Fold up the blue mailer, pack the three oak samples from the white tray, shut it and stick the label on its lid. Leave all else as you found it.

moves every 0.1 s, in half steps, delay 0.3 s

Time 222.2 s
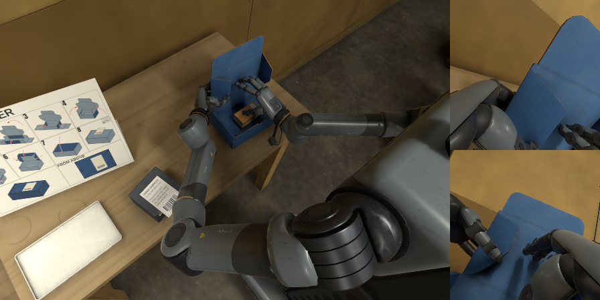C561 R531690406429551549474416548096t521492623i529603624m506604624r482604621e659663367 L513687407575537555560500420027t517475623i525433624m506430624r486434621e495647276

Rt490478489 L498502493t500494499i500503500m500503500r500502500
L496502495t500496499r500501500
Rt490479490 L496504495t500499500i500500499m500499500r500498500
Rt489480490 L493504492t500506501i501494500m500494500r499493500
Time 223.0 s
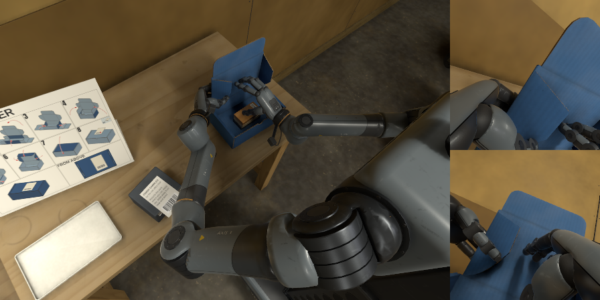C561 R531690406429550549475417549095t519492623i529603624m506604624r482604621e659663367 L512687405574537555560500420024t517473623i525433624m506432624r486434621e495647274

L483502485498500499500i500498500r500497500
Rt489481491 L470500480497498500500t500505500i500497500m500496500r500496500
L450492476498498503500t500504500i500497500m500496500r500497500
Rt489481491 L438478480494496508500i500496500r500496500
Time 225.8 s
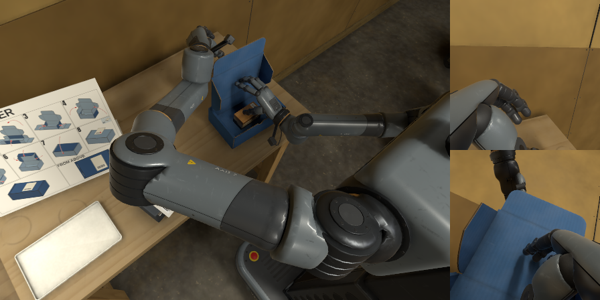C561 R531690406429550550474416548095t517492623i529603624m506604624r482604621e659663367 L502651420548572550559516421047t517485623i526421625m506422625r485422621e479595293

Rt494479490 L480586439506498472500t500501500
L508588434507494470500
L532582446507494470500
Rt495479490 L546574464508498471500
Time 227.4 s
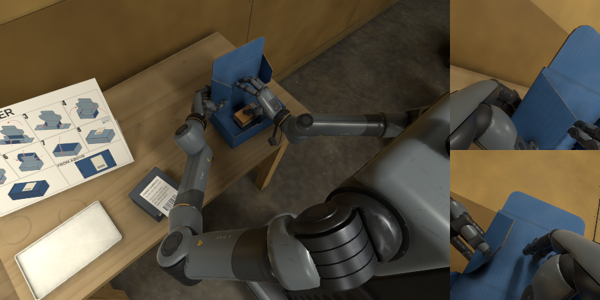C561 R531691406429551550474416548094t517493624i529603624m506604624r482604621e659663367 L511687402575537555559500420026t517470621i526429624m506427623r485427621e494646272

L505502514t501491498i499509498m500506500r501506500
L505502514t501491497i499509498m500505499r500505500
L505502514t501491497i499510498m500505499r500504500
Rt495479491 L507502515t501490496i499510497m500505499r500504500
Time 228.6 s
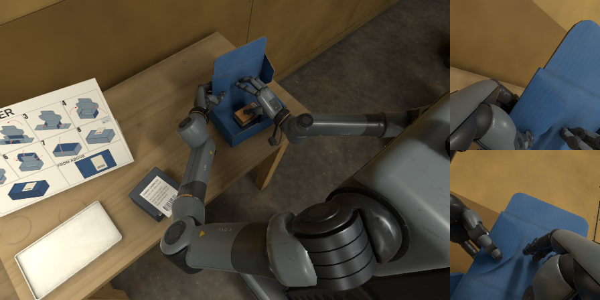C561 R531691406430551550474416548095t515492623i529603624m506604624r482604621e659663367 L512687408574537556560500420003t516460620i525441623m506440623r486440621e495647277

Rt499479491 L507504508t503482492i499514494m500506497
Lt501491497i500507498m500503499r500501500
Rt499478491 L505504506498504499500t500501500i500500501m500501500r500499500
Rt500479491 L506504505i500499500m500499500
L505504504500504500500t500499500i500501500m500501500r500501500
L502504501t500499500i500500499m500500499r500500499
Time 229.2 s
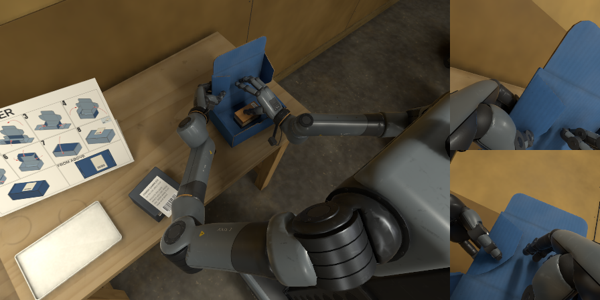C561 R532691406430551550474416548095t516492623i529603624m506604624r482604621e659663367 L512687408574537556560500420003t516460621i525441624m506441623r486440621e495647277

Rt499478491 L498504499499502502500r500499500
R500522500 L497504498t500506500i501494500m500493500r499494500
L495504496500502500500t501509501i501494500r499493500
Rt498478490 L494504495t501512501i501492500m500493500r499492500
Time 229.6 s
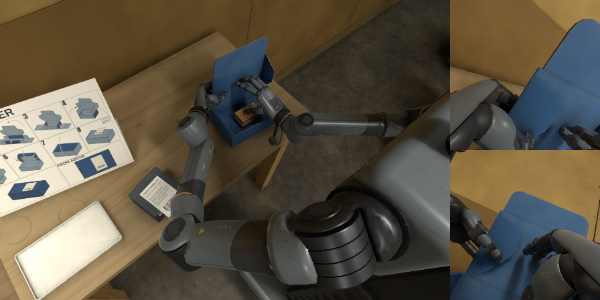C561 R532691407430551550474416548095t518492624i529603624m506604624r482604621e659663367 L513687408576537554558500418006t516462621i525439624m506439624r486440621e494646278

L492504494498502499500t501511502i500496501m500497501r500496500
L490502493t501514501i500495501m500495501r500495500
Rt499478490 L487502491t501510501i500498501m500497501r500498500e501502488
Rt499477490 L485502487t501511500i500495500m500494500r500495500e501502486
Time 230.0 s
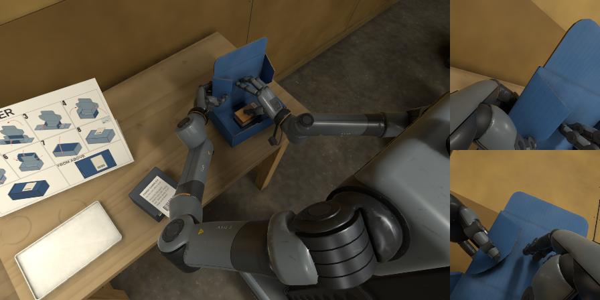C561 R532691407430551550474416548095t517492623i529603624m506604624r482604621e659663367 L512687406576537553557501418022t517471622i525433624m506432624r486432621e494645277

L481502486t500512500i501492500m500492500r499492500
Rt499478490 L466498482499500502500
R502524501 L446492476498498503500t499500500
Rt500478490 L433478481493494510500t499494500
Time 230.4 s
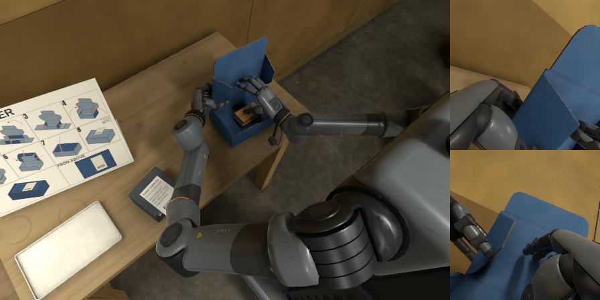C561 R532690407430551550474416548095t517492623i529603624m506604624r482604621e659663367 L510687403577538552556500417041t518485623i526428625m506427625r485427621e493645275

L430462494490492517500
L439442522490496525500t500496500
L452428552493500530500
Rt500478491 L474416573496504529500
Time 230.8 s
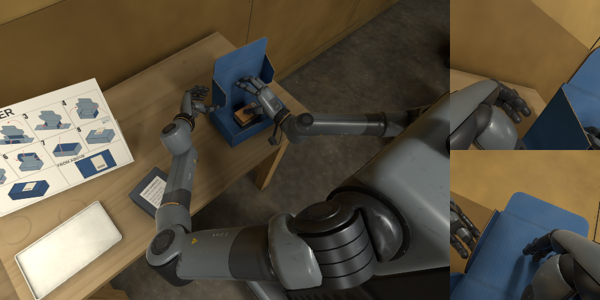C561 R532690407430551550474416548095t517492623i529603624m506604624r482604621e659663367 L500685399574542553558500419053t517490623i526421625m506421625r484420621e489639270

Rt500479491 L502412578496504529500
L533412574495502531500
Rt500479491 L561416566494498528500
R502524501 L578430562495498524500
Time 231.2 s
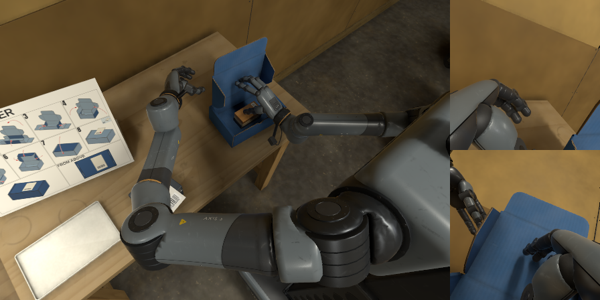C561 R532690407430551550474416548095t517492623i529603624m506604624r482604621e659663367 L490670407564558551558508419049t517487623i526421625m506421625r484420621e480621279

L588452556494498518500
L590470553495498511500
L593478553495498506500e535458570
L568490539
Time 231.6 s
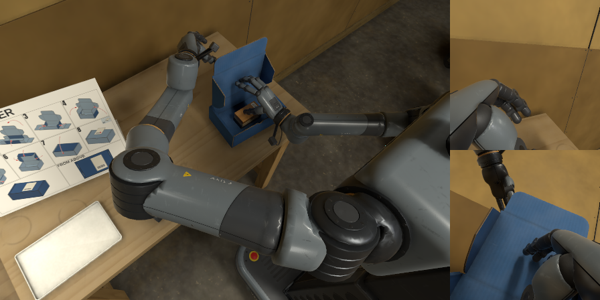C561 R532690407430551550474416548095t517493624i529603624m506604624r482604621e659663367 L502652422551571549555516418049t517487623i526421625m506421625r484420621e479598294

L531498518
hold
L496502502
Li500499500m500499500
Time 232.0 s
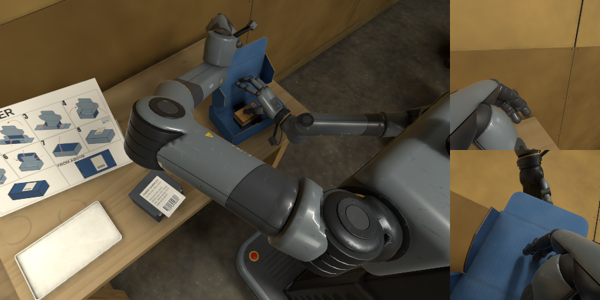C561 R532691407430551550474416548095t518493624i529603624m506604624r482604621e659663367 L520647432546575547555517418049t517487623i526421625m506421625r484420621e486588308

R500524503497500498500 L506504492497500498500t500503500i500496500m500496500r500496500
R498526506491500496500 L519508474492500494500
R498524506489500495500 L525510462490500493500t500504500
R499524504 L529514457492500494500
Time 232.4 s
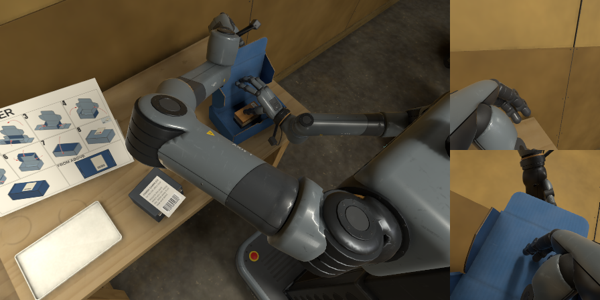C561 R532690407430551550473416548095t517493624i529603624m506604624r482604621e659663367 L521647432546575547555517419049t517487623i527421625m506420625r484420621e486588308

L528520458491500496500t500505500
L527526460491500496500t500506500e495490486
Rr500501500 L525536466492500494500e496500492
L519546474490502493500t499510500e497510498
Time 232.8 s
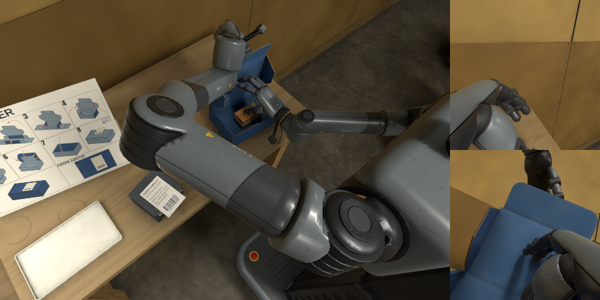C561 R532691407431554549472418551094t517493624i529603624m506604624r482603621e659663368 L526648424549576544556511418053t517487624i527417625m506417625r484417621e485584305

Rt499479491r500503499 L515554483487502491500t499511500
L508560493486502492500t498512500
L499564504488500493500t497511500
Rr500503500 L491564516489500492500t497508500
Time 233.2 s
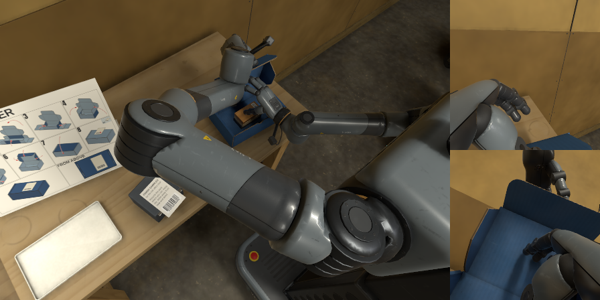C561 R532691406431553550473418550095t517493624i529603624m506604624r482602621e659663367 L531654416551576539557504418051t518484623i527417625m506417625r484417621e484584303

L488548516492500494500
Rr500502500 Lt497501500
Rt499480492 Lt497498500
Lt497497500
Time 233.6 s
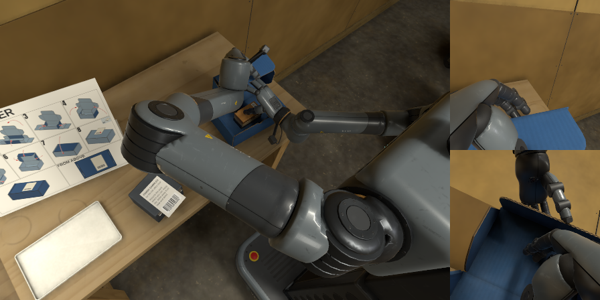C561 R532691407431554548472419551095t517493624i529603624m506604624r482604621e659662368 L532665416556576532556493418062t518495624i527417625m506417625r484417621e485589307

L496506505t498496499
Lt498496499
Lt498496499
Lt499497500
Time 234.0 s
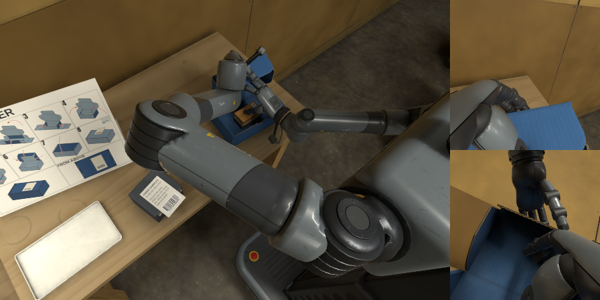C561 R532691407431555548471419552095t518493624i529603624m506604624r482605621e659662368 L532667416557576531556491418062t517495624i527417625m506417625r484417621e485590308

Rt498479491r500500501 Lt500493501i500503500m500501500
hold
Rr500499500 Lm500503500e493520490
Lt500497500e487546481
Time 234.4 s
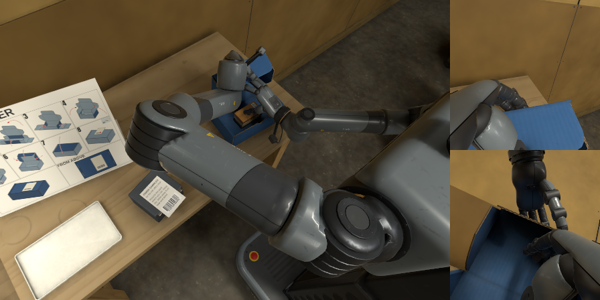C561 R532691407431555547471420552095t518492623i529603624m506604624r482605621e659662368 L532668416557576531556491418059t517493623i527417625m506417625r484416621e485590308

Lt500498500i500501500m500502500e488554476
Rt497479491 Le490562476
Lt499499500e493566475
Le499576477
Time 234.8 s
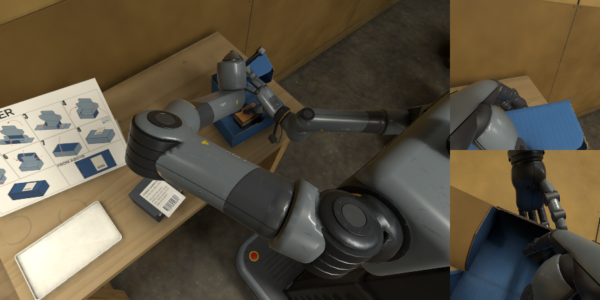C561 R532691407431555547471419552095t518492623i529603624m506604624r482604621e659662368 L532668416557576531556491418056t517491624i527418625m506417625r484416621e484594306

Le503580475
L496504505500500500500e509580477
Le516584477
Le525588479
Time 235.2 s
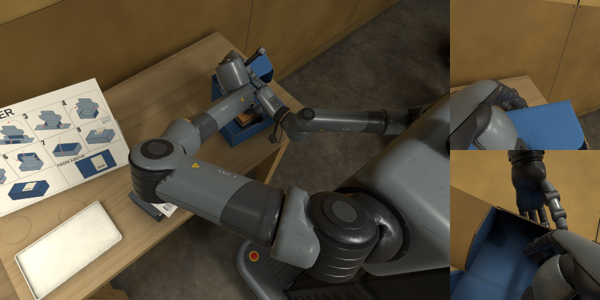C561 R532691407431555547471420552095t517492623i529603624m506604624r482604621e659662368 L532668416557576531556491418057t518491624i527418625m506417625r484416621e483608301

L496502505e532584484
Le523556489
L496504505
Lt499497500
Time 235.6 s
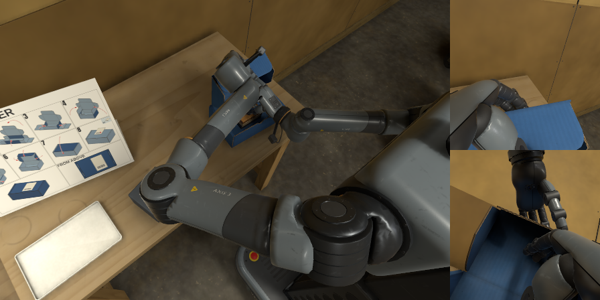C561 R531691407431555547471420552095t517492623i529603624m506604624r482604621e659662368 L532668416557576531556491418057t518491624i527418625m506417625r484416621e486625296

hold
hold
L492476511489502495500
R502520501i500501500 L484448518479502487500t499498500i500499500m500500499
R504502495506492502500t498477489i500503499m500503500r500503500 L470444520475502484500t499500500i500497500m500498500r500499500
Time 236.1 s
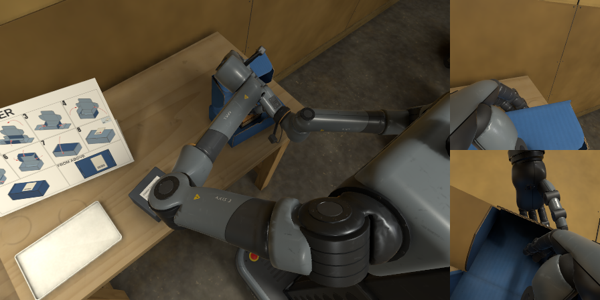C561 R531691407431555547471420552095t517492623i529603624m506604624r482604621e659662368 L532668416557576531556491418057t517492624i527418625m506418625r484416621e489632295

R507482488512482504500t498477489 L465460514475502484500m500497500
R513476482505470504500t498480490 L475474507484500491500m500498500r500499500
R518478479493462502500t499499500i500497501m500496500r500497500e545454540 L492488501495500496500
R522480476484460501500t501519508i499491501m500490500r501491500e544444545 Li500499500
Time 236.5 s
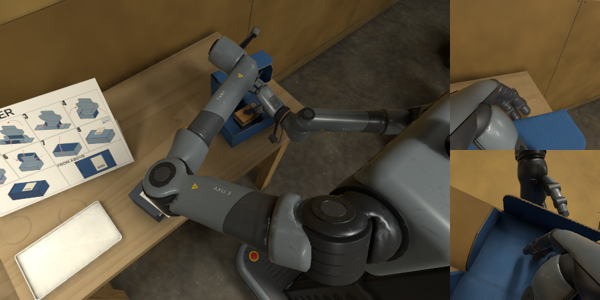C561 R531690407430554547470419550096t517488622i529604624m506605624r482605621e660662369 L529660419563574521554477419058t517492624i527417625m506417624r484416621e487623300

R522486476481458496500t501525509i499489501m500488501r501488500e541444542 Lt500499499
R525490476479458492500t501518504i500496499m500494500r500495500e538444535
R530492475477458491500t501510501i500498499m500496500r500496500e538448525
R546494474474460491500t500505501i500499500m500499500e544460500
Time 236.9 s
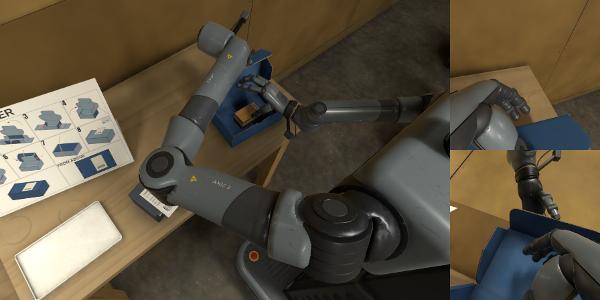C561 R534685401420554526460420544096t516480619i529601625m506602624r482602621e669653376 L526656419567572516553469421060t517492624i527415625m506415624r484415621e486619302

R560496475471462489500t500510501i499493501m500496500e553500447
R575498485469466485500t500501500i500499500m500499500e552526412
R586500504470472483500i500501500 Lt500497501
R592500533469482485500
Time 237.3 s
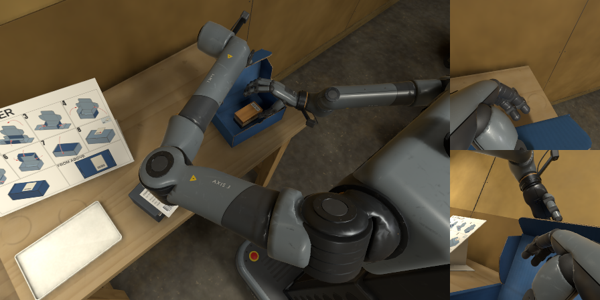C561 R542684395421561492442430541079t517499623i528594624m506595625r483595621e677643381 L525656419567572516553469421061t517493623i527415625m506415624r484415621e486619302

R596500558467490484500m500501500
R600500570467492481500e526462509
R592500577469496482500t500497500i500502500m500503500r500502500e518460523 L501504498502500501500
R552502592471506482500t500494500i501505500m500505500r500505500 L513518482507500508500t500497500
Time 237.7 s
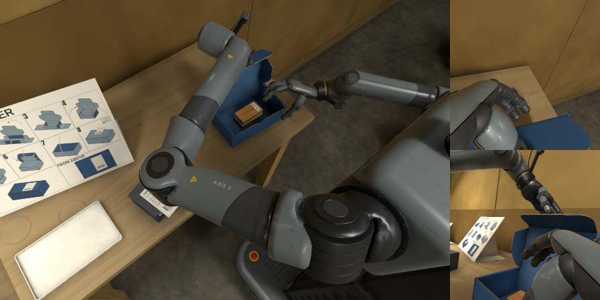C561 R560684395433565463426447542077t517500624i528593625m506593625r483594621e687644368 L526656419567572516553469421060t517492624i527415625m506415624r484415621e486619302

R505504605475516477500t500495500m500505500 L523534465513500512500
R480508612478522476500 L527538456518500516500
R473510612479526475500 L527536456521500518500
R463512602482528477500 L528530458522500524500
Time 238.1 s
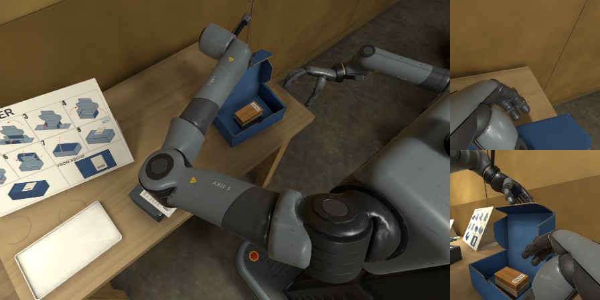C561 R578684411443563447420469551083t517497623i528596625m506596625r483596621e690636372 L527657418565574518553472420061t517492624i527415625m506415624r484415621e486621301

R450514592487528481500 L529524460523500526500t498498500
R436518584490528483500e433488558 L532524456523500526500
R429518577492528484500e430488553 L533528452524500525500
R454512546497520490500 L532532449525500520500
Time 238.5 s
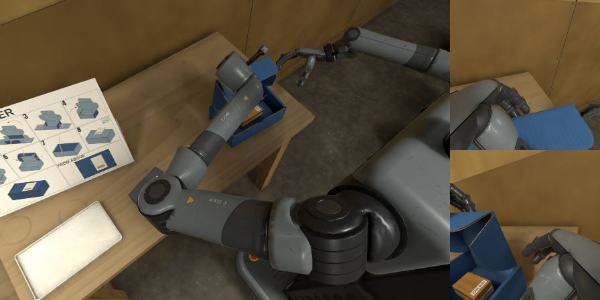C561 R572686434445564447426493567088t517494623i528599625m506599625r483599621e680632387 L532664409554579529556492418060t518491624i527415625m506415624r484414621e486629290

R482504514 L533532452524500518500t499499499
L524520468516500512500t499499499r500503501
L512508487
R500502500500500500500 Lt499499500r500504500
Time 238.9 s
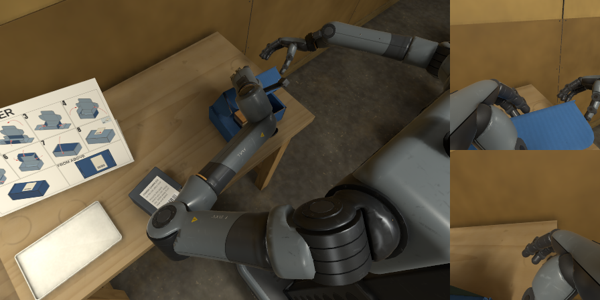C561 R560690450443566452439505579089t517494623i528599625m506599625r483599621e667630397 L538670400539581543555516418059t517491624i527415625m506414624r484413621e490640280

hold
R497502500 Lr500504500
hold
R489502502
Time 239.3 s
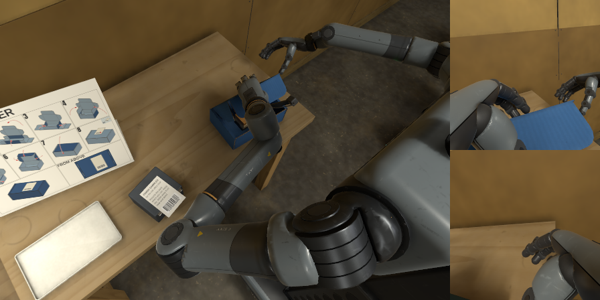C561 R560690449442567453440505580089t517494623i528599625m506599625r483599621e667630397 L541672396535580549554525420060t516492623i527415625m506414624r484413621e493645275

R451510516500498500500
R411520524500496500500
R389526506 Lt500498501r500504500
R392532478
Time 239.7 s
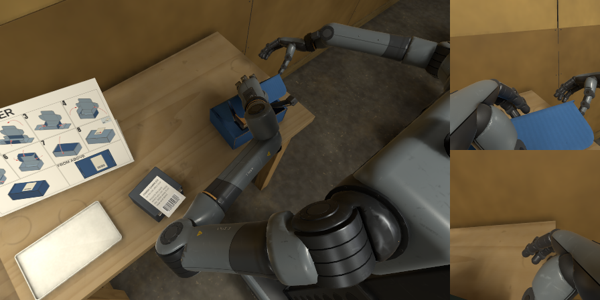C561 R559690450442567453440505580089t517494623i528599625m506599625r483599621e666631398 L541672396535580548554525420061t516492623i527415625m506415624r484414621e493645275

R400532454501500498500
R408532440e441514499 Lr500502500
R418528436e455512497 Lt501494500i500502500m500502500r500501500
R433522436 L501506498500498503500t501490500i500505500m500503500
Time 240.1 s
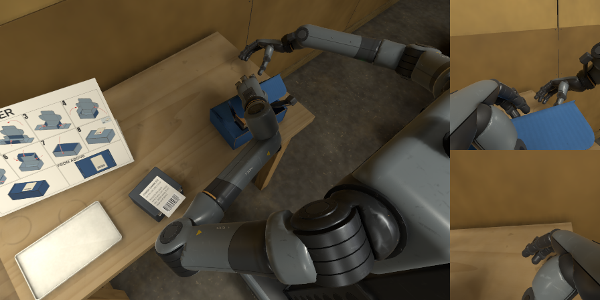C561 R538695450443566451438505578088t517494623i528599625m506599625r483599621e647637400 L541672396535580548554525420061t516493624i527415625m506415624r484415621e493645275

R464514441 L506518492504494515500t501486499i500507500m500504500e511514498
R490508453 L511532485507490525500t501484498i500507499m500505499
R502504474 L509538487508488530500t502474496i499511499m500508499r500504500
L506540495506486532500t503468494i499514498m500509498r500505500
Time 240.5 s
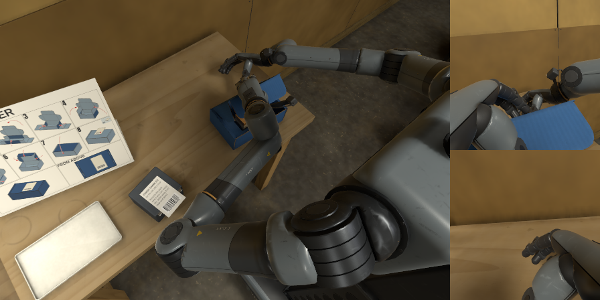C561 R520701437444567451438506578088t517494623i528599625m506599625r483599621e637640400 L541672396534581549554526420058t517491624i527417625m506415625r484414621e493645275

R498502499 L499542504504486532500t504464492i499516498m500510498r500506500
L495544511499486529500t505463492m500510499r500506499
L491546513492488521500t505461490i498519497m500513499r500506499
Rt501497500 L491546513488490513500t504466492i499518497m500512499r500506500
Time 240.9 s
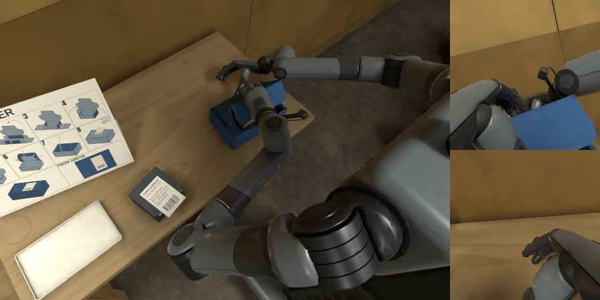C561 R519702431444567452438505579087t516496624i528599625m506599625r483599621e639643398 L544678394513582555552542426055t515490624i527419624m506416624r484414621e499651275

L491534509t503474495i499515499m500510500e507502518
Rt500497499 L494512505494498501500t501491498i499511499m500509500e497496510
Rt500497499 Lt500500501i500505500m500506501r500502500
Lt499503501i500502500m500504500
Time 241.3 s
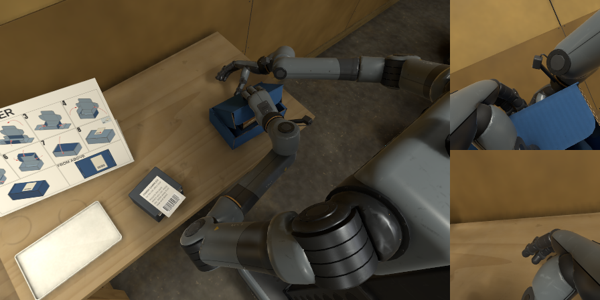C561 R519702430444567451438505578087t517496624i528599625m506599625r483599621e639643398 L543685395493583555550550429028t518471621i526427623m506424623r484419620e504656279

Rt500497499 Lt499504501i500499501m500501500
Lt499504501i501497501
Rt499496499 Lt499503500
Lt499502500i501498500m500500501
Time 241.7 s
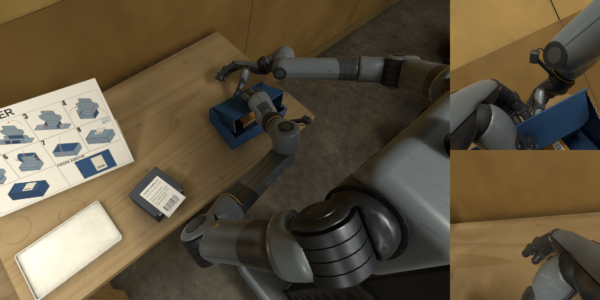C561 R519702430444567451438505578087t517495624i528599625m506599625r483599621e639643398 L542686396493584553550549429023t517471622i525433623m506430624r485422621e504655280

hold
R500500500 Lt500499500i500499500
Lt500499500i500499500
Lm500500499
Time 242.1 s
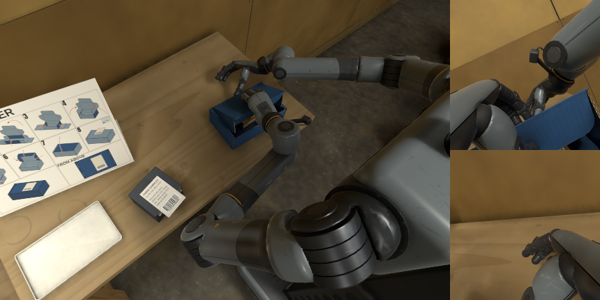C561 R519702431444567451438505579088t517495624i528599625m506599625r483599621e639643398 L542686396493585553550549428032t517478623i526430624m506429624r485423621e504655280

Rt500496499 Lt500499500i500499500
hold
Lt500499500m500501500
L497506500505500504500
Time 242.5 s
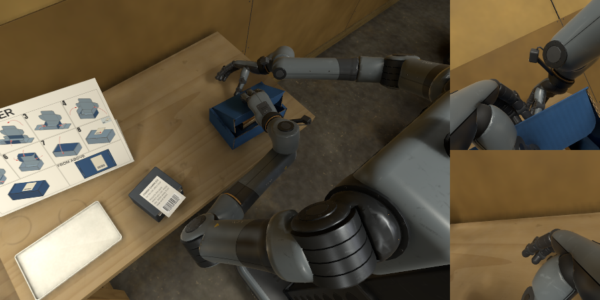C561 R519702431444567451438505579088t517495624i528599625m506599625r483599621e639643398 L542687396493585553550549428035t517480623i526429624m506428625r485423621e504655280

L501516496513500509500t500499500
L503524490516500512500
L505526486516500509500
Rt499496498 L507524488508500503500
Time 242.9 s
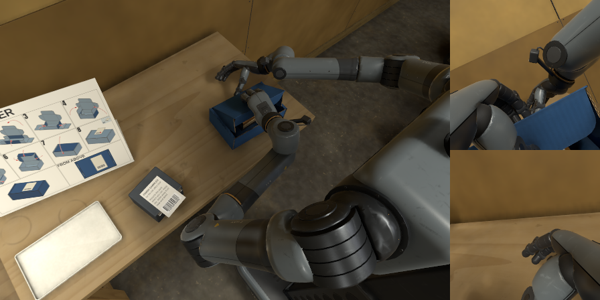C561 R519702431444567451438505579088t517495624i528599625m506599625r483599621e639643398 L542687396492584554550550429036t517480623i526428624m506427624r485423621e504655280

L504520491495500496500m500502500
L507512490483498493500t500498500m500502500
Rt499496499 L513504485470494490500t500499500m500501500
L519504481463492490500t500499500i500499500m500502499r500499500e510504517
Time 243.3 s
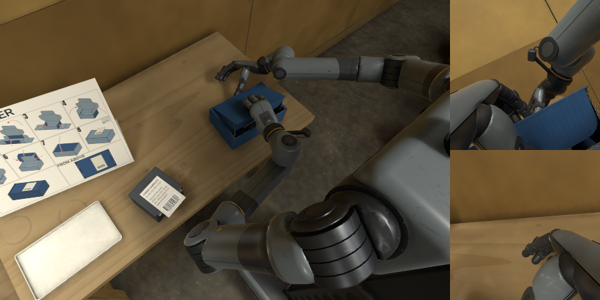C561 R519702431444567451438505579088t517494624i528599625m506599625r483599621e639643398 L544691393487578561546559434039t517482624i526427624m506425625r485423621e506657277

Rt499498500 L520508483461494492500t501500500i500498500m500502499r500498500
Rt500500501 L517514487466496492500t500502500i500497500m500501499r500497500
L511518491472496494500t500503500i500497500m500499500r500497500
Rt500501501 L506522495478496496500t500505500i501494500m500497500r500496500
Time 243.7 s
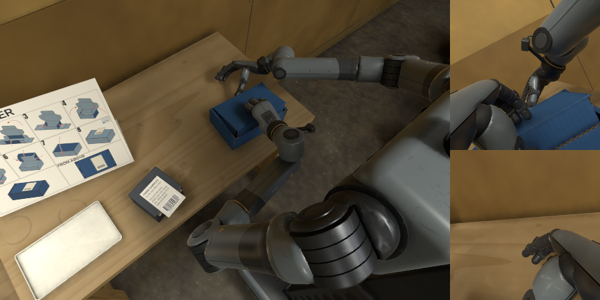C561 R519702431444567451438505579091t516492622i528599625m506599625r483599621e639643398 L546693390491589545552543426041t516483624i526427624m506422625r485423621e508658279

Rt500502500 L505524496484498498500m500497500r500498500
L501522498490500500500r500500501
Rt500502500 L500512500496500499500r500501500
hold
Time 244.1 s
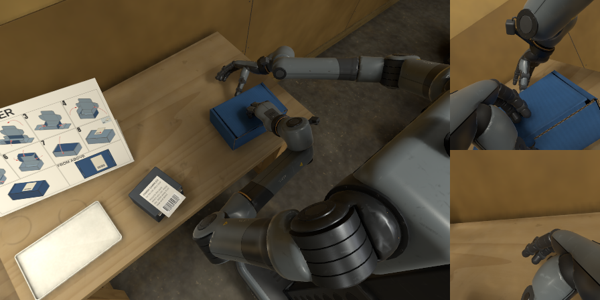C561 R519702431444567451438505579091t516492623i528599625m506599625r483599621e639643398 L549697387494597525556524421048t517485624i526423624m506419625r484419621e511659283

hold
R505476516503498500500 L494480491m500502501
R515448531507496498500 L490452480t500497500i500503501r500503500e480490490
R531428532511494495500 L486436475501504496500t500495500i500505500m500507500r500505500e471484482
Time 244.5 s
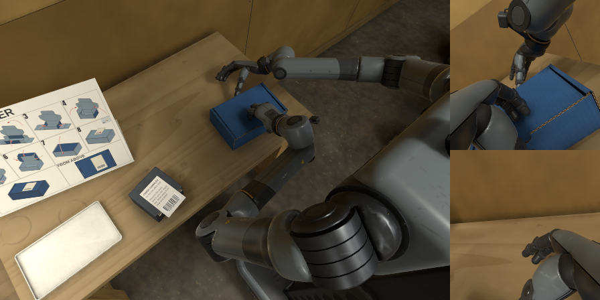C561 R519702430444567451438505578089t516494623i528599625m506599625r483599621e639643398 L549699387494597522556522420053t517488624i527420624m506417624r484419621e512660284

R548424523515492493500t500502500i500498500m500497500r500497500 L490438470501508491500m500507500e471484472
R556436508520482493500t500508500i499492500m500492500r501492500 L506454478503514482500t500496500i499505500r500505500e475486470
R557456492523472492500t500512500i499489500m500488500r501488500 L523470492506520475500t500496500i500504500m500505500r500505500
R556476481524464490500t500511500i499489500m500488500r501488500 L528482503510524473500t500496500m500504500
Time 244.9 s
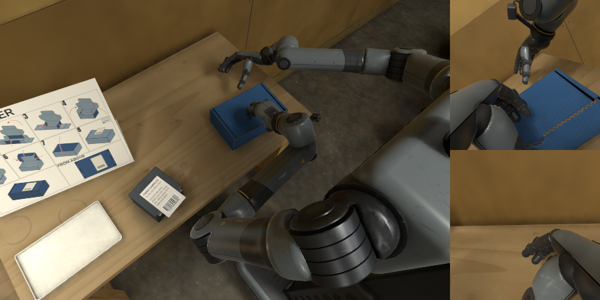C561 R522693435446570453436503577088t516494623i528599625m506599625r483599621e643638401 L547691384495598521555520419048t517485624i526422625m506420625r485422621e508658282

R554488473526456492500t500511500i499489500m500488500r501488500 L521486505514522473500i500502500m500502500
R555494466529452491500t500511500i499489500m500488500r501488500 L512490501518518476500t501489498i499506499m500503499
R554496463530450490500t500511500i499489500m500488500r501488500 L503492500522514476500t500497500i500501500m500501500
R554496463530450490500t500510500i500495500m500495500r500495500 L492494494527508480500t500501500i500499500
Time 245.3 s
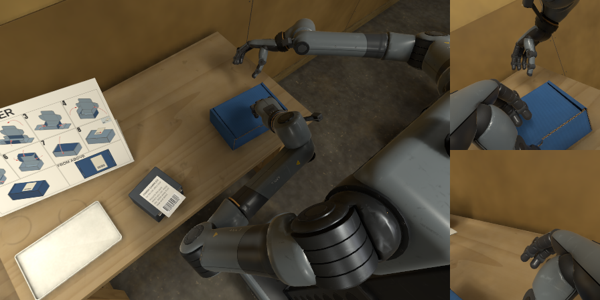C561 R535683435459581457424495564065t517506624i527587625m506587625r484587621e654627404 L552683381514596525547516413036t517480624i526427625m506427625r485427621e504655275

R554496463530450490500t500503500i499494500m500495500r500496500 L478496489529504484500m500499500
R553496464529452491500t500502500 L466498482528498488500
R551496468527454490500t500501500i500498500m500499500r500498500 L456500475530494492500
R533498479518470493500t501511498i500494499m500497499r500499500 L446504466531488498500
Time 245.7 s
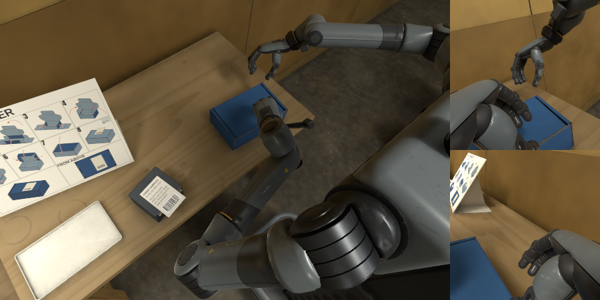C561 R548682428479592466406490532039t517519624i526575625m506574625r485573621e661621404 L553681382533587537540523411030t517476624i526430624m506429625r485428621e502654264

Rt500501500i500498500m500499500 L437506457530484502500
Rt500500501i500501500 L430508447530480507500
Rt500497500i500502500 L424512437527474510500
L421516422523470516500
